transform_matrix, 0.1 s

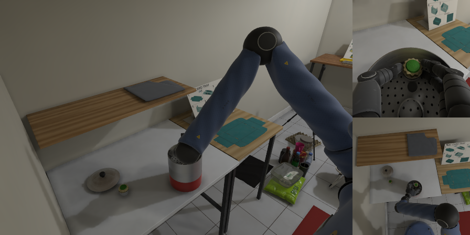R 772 -105 161, 55 -54 -64, -69 -72 1, 42, tips 0 -32 176, 15 32 178, -15 33 178. Base. Camera 198 529 851, 61 -62 -49, -73 -68 -3
matrix: 0.465 -0.694 0.550 0.772 -0.434 -0.720 -0.541 -0.105 0.771 0.013 -0.636 0.161; gripper: 0.042; thumb: 0.000 -0.032 0.176; index: 0.015 0.032 0.178; middle: -0.015 0.033 0.178
base: 0.000 0.000 0.000

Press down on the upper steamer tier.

matrix: 0.464 -0.694 0.551 0.772 -0.436 -0.720 -0.540 -0.104 0.771 0.011 -0.636 0.159; gripper: 0.045; thumb: 0.000 -0.034 0.176; index: 0.015 0.034 0.178; middle: -0.015 0.035 0.178
